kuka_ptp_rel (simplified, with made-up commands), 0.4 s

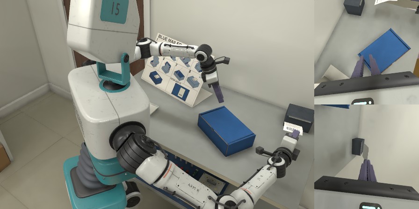R joints 47 37 -48 66 -52 10 15, 766 -227 140, 88 46 -10, 8 6 99, 0. L joints 87 30 -79 86 76 -77 25, 606 94 159, 36 -21 -91, -50 -87 0, 20. Torso joints 313. Base. Camera -129 -754 951, 34 72 -61, 91 -42 1

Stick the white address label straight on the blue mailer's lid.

R: PTP_REL {A1 7.86, A2 10.48, A3 -26.33, A4 23.60, A5 15.74, A6 -31.21, A7 -0.32}
R: GRIP(0.0)
L: PTP_REL {A1 0.07, A2 -0.04, A3 0.03, A4 -0.08, A5 0.07, A6 -0.07, A7 -0.05}
SET_torso({t1 -0.8})
